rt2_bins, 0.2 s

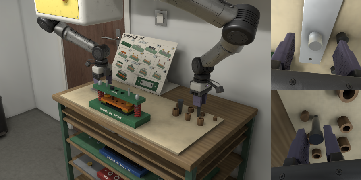R 401 -294 85, 0 0 -100, -100 1 0, 27. L 284 228 70, 0 0 -100, 100 -2 0, 66. Base. Camera -620 -875 635, 66 64 -39, 69 -73 -1

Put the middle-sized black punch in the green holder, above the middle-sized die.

0 128 128 128 128 128 128 220 128 128 128 128 128 128 76 128 128 128
